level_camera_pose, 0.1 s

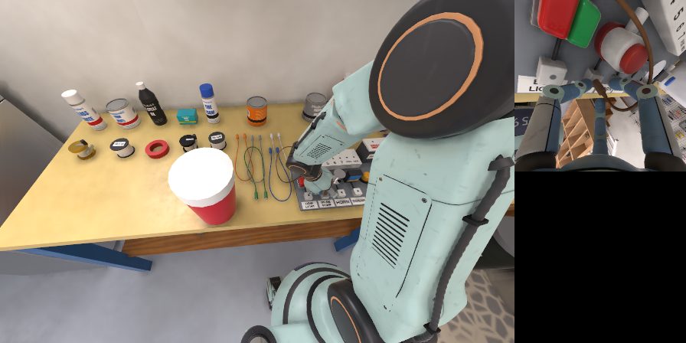R 262 579 319, 55 83 5, 83 -55 8, 31, tips 0 -22 147, 21 12 147, -21 12 147. Base. Head -5 55. Camera 639, 0 82 57, 100 0 0
R566645330555583505583445508031t500500500i500500500m500500500 B500500500 E500500

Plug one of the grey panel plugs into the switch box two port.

R565644330555583505583445508029i499499500m501499500
